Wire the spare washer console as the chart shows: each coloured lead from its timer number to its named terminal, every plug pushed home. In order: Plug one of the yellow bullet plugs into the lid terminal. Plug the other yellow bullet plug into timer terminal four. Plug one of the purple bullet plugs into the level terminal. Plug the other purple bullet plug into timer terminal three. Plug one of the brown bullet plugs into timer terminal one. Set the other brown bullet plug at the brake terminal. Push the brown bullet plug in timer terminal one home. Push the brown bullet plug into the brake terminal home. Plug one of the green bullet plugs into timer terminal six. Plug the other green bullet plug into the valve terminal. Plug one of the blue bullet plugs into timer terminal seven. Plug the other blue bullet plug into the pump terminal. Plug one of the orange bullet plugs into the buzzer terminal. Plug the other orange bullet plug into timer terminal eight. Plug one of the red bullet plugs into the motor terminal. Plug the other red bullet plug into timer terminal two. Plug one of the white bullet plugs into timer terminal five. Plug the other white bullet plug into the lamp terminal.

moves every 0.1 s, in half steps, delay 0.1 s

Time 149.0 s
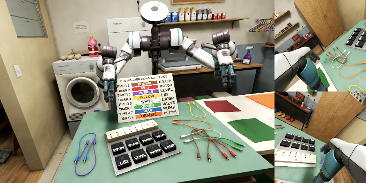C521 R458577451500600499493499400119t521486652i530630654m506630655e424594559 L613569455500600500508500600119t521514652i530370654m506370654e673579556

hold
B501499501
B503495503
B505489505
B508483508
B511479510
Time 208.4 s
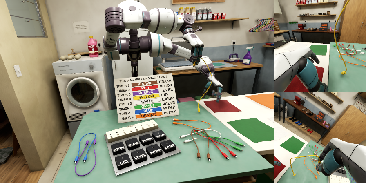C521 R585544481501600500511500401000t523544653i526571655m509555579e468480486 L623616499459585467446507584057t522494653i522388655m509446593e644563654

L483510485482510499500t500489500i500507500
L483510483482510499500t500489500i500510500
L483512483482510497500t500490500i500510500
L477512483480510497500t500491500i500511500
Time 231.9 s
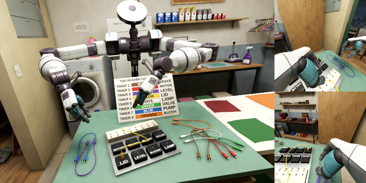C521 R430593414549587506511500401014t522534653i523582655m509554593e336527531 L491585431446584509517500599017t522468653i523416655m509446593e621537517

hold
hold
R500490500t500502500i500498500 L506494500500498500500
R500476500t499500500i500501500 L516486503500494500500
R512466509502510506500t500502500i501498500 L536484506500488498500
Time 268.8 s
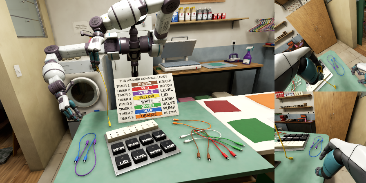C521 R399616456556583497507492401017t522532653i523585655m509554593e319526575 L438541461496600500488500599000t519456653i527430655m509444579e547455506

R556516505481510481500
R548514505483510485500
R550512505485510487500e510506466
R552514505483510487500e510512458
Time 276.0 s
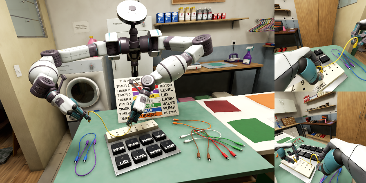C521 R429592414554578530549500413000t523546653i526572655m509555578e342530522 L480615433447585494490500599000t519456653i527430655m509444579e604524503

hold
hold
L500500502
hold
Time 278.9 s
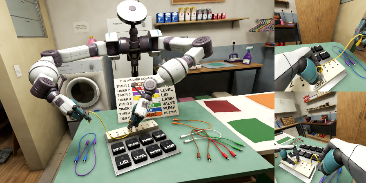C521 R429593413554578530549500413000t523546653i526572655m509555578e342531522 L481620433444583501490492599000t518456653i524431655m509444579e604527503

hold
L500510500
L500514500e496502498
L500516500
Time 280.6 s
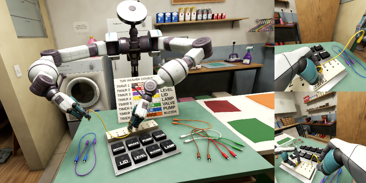C521 R430589413555578529548500412000t523546653i526572655m509555578e342530522 L481622433443582501490492599000t519457652i525430654m509445583e604528503

R569466446500518500500 L502498498t503516501i498482501
R580482436500522500500 L504492498t501510501i499489501m500500503
R586496433500524500500 L508482498t500503500i499497500m500500503e506480502
R586504433500526502500 L512470501i500501500e508470502
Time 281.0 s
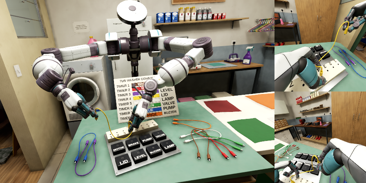C521 R445582400559578522536500407000t523546653i526572655m509555578e349527513 L481621433443582501490492599023t522472653i523412655m509446589e604528504

R586512433500526502500e561474441 L516448501m500500503e516454509
R582524436498524500500e567478444 L524432501e521440513
R573548442498522500500 L534410494m500499502e525422519
R561574451498520502500 L543404486500500498500e525412523
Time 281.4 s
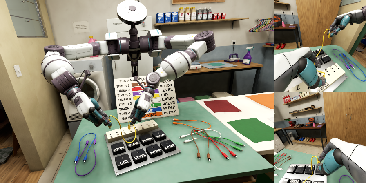C521 R465587384562578511517501402000t523546653i526572655m509555578e366523498 L487606432443582500490493599022t522472653i523413655m509446593e609515507

R542596466498514502500 L552406473e523410527
R523600479498508500500 L560414457498500496500e517412527
R508598492 L567432444498500496500e509426523
R502580498 L570448432496500494500e501440516
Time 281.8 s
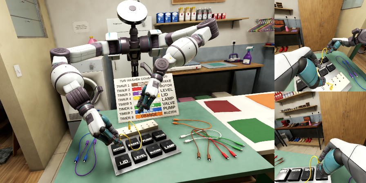C521 R472604379562578508511501401000t523546653i526572655m509555578e374528493 L498589426445583499490494599022t522472653i523413655m509445593e613501511

R498552498 L573462418494500494500e492452508
R498540502 L573482416496500494500e498494500
R500524502 L569492418496498494500e500514496
R502514500 L562500425496498494500t500499500
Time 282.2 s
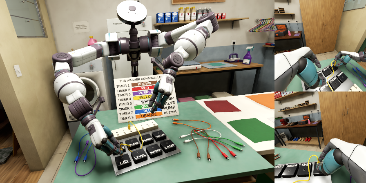C521 R471615379562578507511500401000t523546653i526572655m509555578e376536492 L513583408448585497490498599022t522472653i523413655m509445593e613492513

L543498444
L526502467498498498500
R498502502500502500500 L511500485
L502500496498500498500
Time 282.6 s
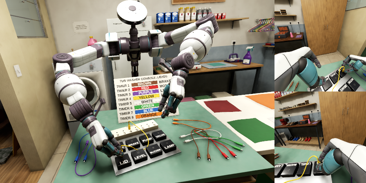C521 R472616378562578506510500401000t523546653i526572655m509555578e376536492 L522582397450586495489499599021t522471653i523413655m509445593e611495512

R500500500
hold
hold
R498504500504500498500
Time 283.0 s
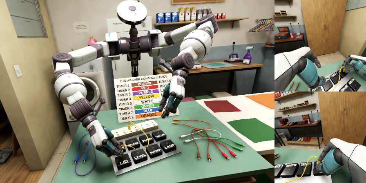C521 R472616378562578506510500400000t523546653i526572655m509555578e376536492 L522582397451587494489500599021t522471653i523413655m509445593e611495512

R498504500508500494500
R498506500508500494500 L500500500
R500506500
R500510500
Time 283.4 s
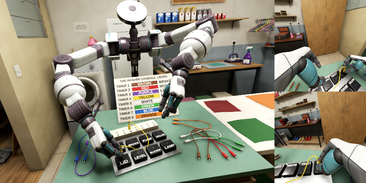C521 R471617378564576510510504401000t523546653i526572655m509555578e377539492 L522582397451587494489500599021t522471653i523413655m509445593e611495512

R500514502
R500510500
R500506500
hold
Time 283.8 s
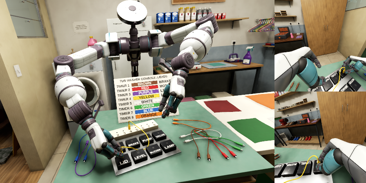C521 R472618379564576510510504401000t523546653i526572655m509555578e377540492 L522582397451587494489500599021t522471653i523413655m509445593e611494512

R498506500
Rt503521492i502477491
Rt503523491i503475490
Rt504524491
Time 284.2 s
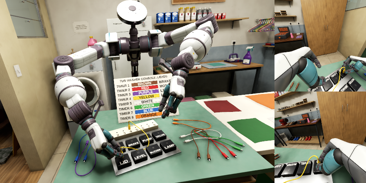C521 R471618379565576510510504401000t523546653i524572655m509555578e377541492 L522582397451587494489500599021t522471653i523413655m509445593e611495512

hold
Ri505475489
R500508500
R500510500
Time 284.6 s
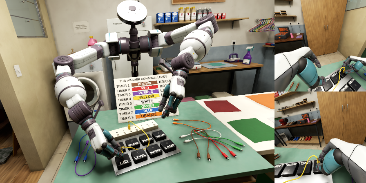C521 R471619379564576510510504401000t525546653i534570655m509555578e377541492 L522582397451587494489500599021t522471653i523413655m509445593e611495512

R500510498t502525490i495475488
R500512498
R502516498t504525490
R500520500t506525490i504478490
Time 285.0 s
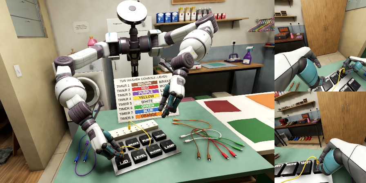C521 R471620379564576510510504401000t523550651i525564652m509555578e377542492 L522582397451587494489500599021t522471653i523413655m509445593e611494512

R500512498t501520492i503483493
R498506500
Rt498497502i498506503m499499515
Rt498499502i499503503
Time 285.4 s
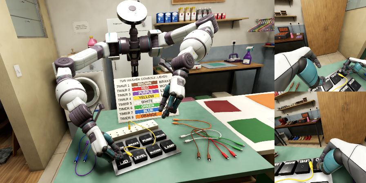C521 R471622379564576510510504401000t523551651i525565653m509555579e378543492 L522582397451587494489500599021t522471653i523413655m509445593e611494512

Rt499500502i500501502
Rt499502500i501496500m500501503
R500502500t500509497i502489496m500500499
Rt501519493i503479492m501499496
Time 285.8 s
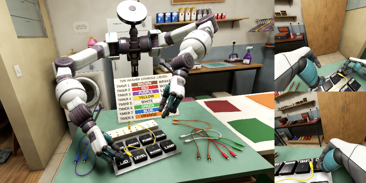C521 R471622379564576510510504401000t523550653i525567655m508554593e378543492 L522582397451587494489500599021t522471653i523413655m509445593e611495512

Rt502527489i505473488
Rm500500496
R500502498t502525488i505475488m500500496
Rt501520491i504481491m500500496
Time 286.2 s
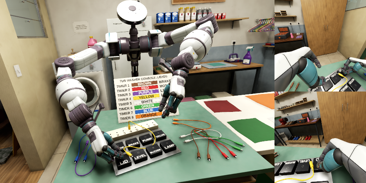C521 R471622379564576510510504401000t522552653i525565655m509554588e378543492 L522582397451587494489500599021t522471653i523413655m509445593e611495512

R500500500t501516492i503484493
R500496500t500502496i500497497m500500502
R500486498t498485500i495513501m500500506
R500474500t498479501i497521502m500501507
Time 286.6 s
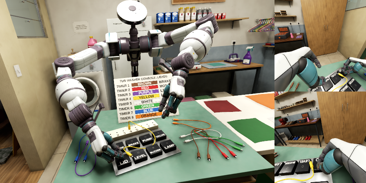C521 R471622379564576510510504401000t522550651i527566654m509554587e378543492 L522582397451587494489500599021t522471653i523413655m509445593e611495512

R500460504t499483502i497518502
R499444512i498508500
R500432532500500502500t500498500e470428508 L500500500
R501434564498500506500t500501500
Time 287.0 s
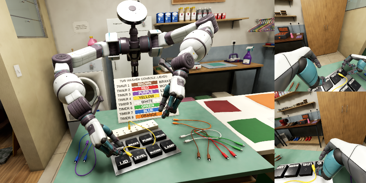C521 R471612380564576509510504401017t521532653i523584656m509555592e375537493 L522582397451587494489500599021t522471653i523413655m509445593e611495512

R499450588498500508500
R497474594498498508500
R499490590498498508500e477412523
R502498582500498508500e473454525
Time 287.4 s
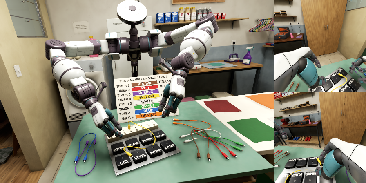C521 R471603398560579507509501400016t521533653i523584655m509555592e366516498 L522582397450587494489500599021t522471653i523413655m509445593e611494512

R504502576502498506500e454516536
R500510574502498506500e446552541
R500510576498498506500
R505526590498498508500
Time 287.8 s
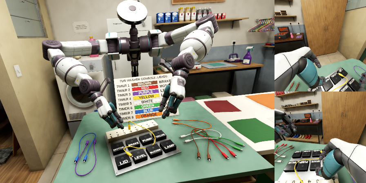C521 R471603415556582507510501400016t521533653i523584655m509555592e357515505 L522582397450587494489500599021t522471653i523413655m509445593e611495512

R511542587498500506500t500501501
R517556559498500504500
R516560531t500501500e504540498
R515550511
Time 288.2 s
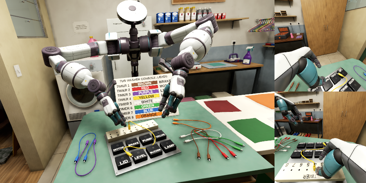C521 R473613430553585505510499400015t521534654i523584655m509555592e350526512 L522582397451587494489500599021t522471653i523413655m509445593e611494512

R508534502
R504520500
R502510500
hold
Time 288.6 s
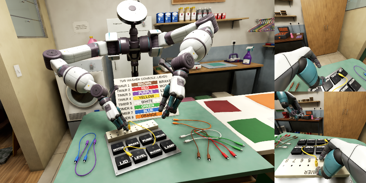C521 R475620431553585505510500401015t521534653i523584655m509555592e352531510 L522582397451587494489500599021t522471653i523413655m509445593e611494512

hold
hold
hold
R512502501t500502500i500496500
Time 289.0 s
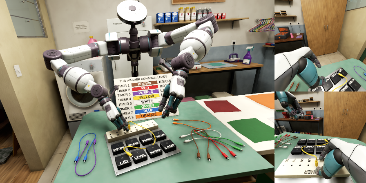C521 R475620431553585505510500401015t521534653i523584655m509555592e352531510 L522582397451587494489500599021t522471653i523413655m509445593e611494512

R522504499t500504500i500495500
R518504499i500494500
Rt500504500i500494500
Rt500504500i501494500
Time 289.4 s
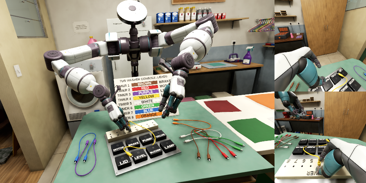C521 R478620431553585505510500401008t521538653i523578656m509555592e354533509 L522582397451587494489500599021t522471653i523413655m509445593e611494512

Ri501494500
Rt500499500i501494500
Ri501494500
Ri501494500
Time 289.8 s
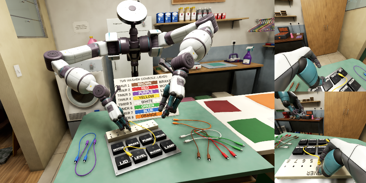C521 R478620431553585505510500401003t521539653i524571656m509555592e354533509 L522582397451587494489500599021t522471653i523413655m509445593e611494512

Rt501505499i501495498
Rt501513497i502488495m500500497
Rt502520494i503481491m500499496
Rt502520494i503480492
